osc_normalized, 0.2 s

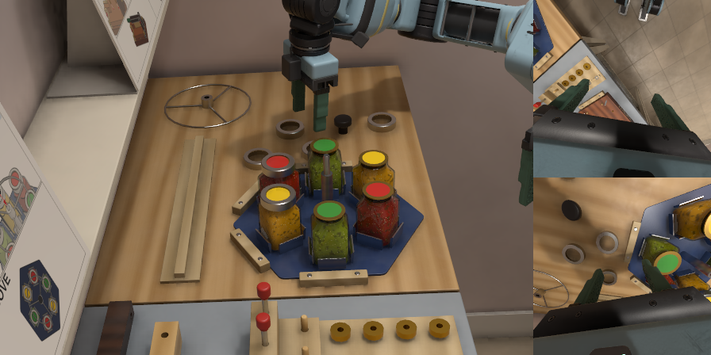R 304 -586 108, 6 -2 -100, 30 95 0, 68. L 431 -32 253, 0 0 -100, 0 100 0, 110. Base. Camera 1119 285 805, -52 -64 -57, -74 66 -6

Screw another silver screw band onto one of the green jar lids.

[-0.142, -0.087, -0.202, 0.009, 0.054, 0.281, -0.23, 0.000, 0.000, 0.000, 0.000, 0.000, 0.000, -1.00, 0.000, 0.000, 0.000]
